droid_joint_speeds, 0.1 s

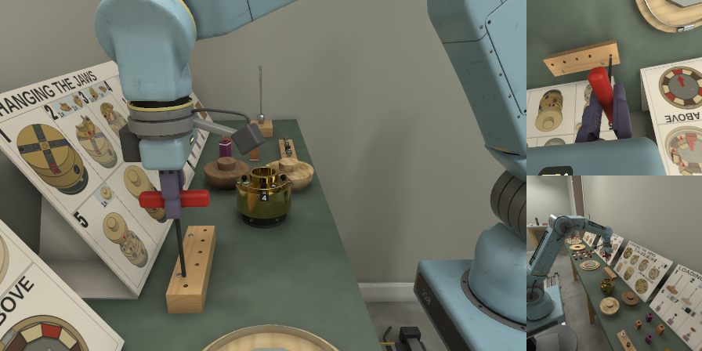R joints -2 28 13 84 -30 81 -6, 587 100 152, 0 0 -100, 1 100 0, 15. Torso joints 434. Camera 493 474 350, -2 -92 -40, -100 3 -1

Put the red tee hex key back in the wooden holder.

[0.00, 0.02, 0.00, 0.09, 0.04, -0.14, 0.06, 1.00, 0.000]
